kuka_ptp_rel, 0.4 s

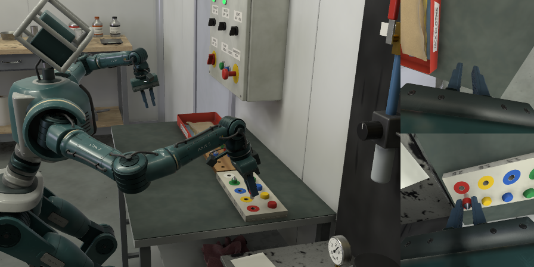R joints 76 56 -62 78 72 -85 18, 589 -400 78, 34 0 -94, -1 100 0, 18. L joints 118 76 -100 119 -84 93 -46, 402 333 143, 21 0 -98, -98 0 -21, 20. Torso joints 246. Base. Camera 138 -1499 679, 24 91 -34, 97 -25 1

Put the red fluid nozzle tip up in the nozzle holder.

R: PTP_REL {A1 -1.30, A2 0.79, A3 -1.94, A4 -0.22, A5 0.05, A6 3.11, A7 -0.05}
R: GRIP(15.0)
L: PTP_REL {A1 -0.08, A2 0.06, A3 -0.06, A4 0.07, A5 -0.09, A6 -0.11, A7 0.01}
SET_torso({t1 0.8})
